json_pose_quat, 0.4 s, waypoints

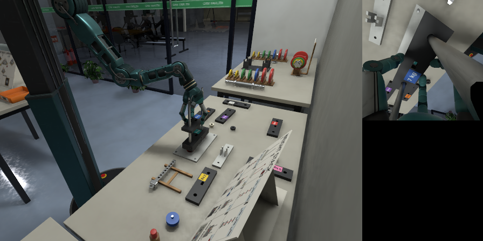R 535 -203 148, -3 1 -100, -73 68 3, 53, tips 0 -51 152, 23 13 149, -23 13 149. Base. Camera 346 -1011 636, 14 85 -51, 98 -19 -4
{"arm": {"position": [0.535, -0.203, 0.148], "rotation": [0.012, 0.400, -0.917, -0.011], "gripper": 0.053, "thumb": [0.000, -0.051, 0.152], "index": [0.023, 0.013, 0.149], "middle": [-0.023, 0.013, 0.149]}, "base": [0.000, 0.000, 0.000]}

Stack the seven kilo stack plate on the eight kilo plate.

{"arm": {"position": [0.535, -0.203, 0.082], "rotation": [0.009, 0.399, -0.917, -0.005], "gripper": 0.038, "thumb": [0.000, -0.012, 0.140], "index": [0.013, -0.005, 0.141], "middle": [-0.010, -0.008, 0.139]}}
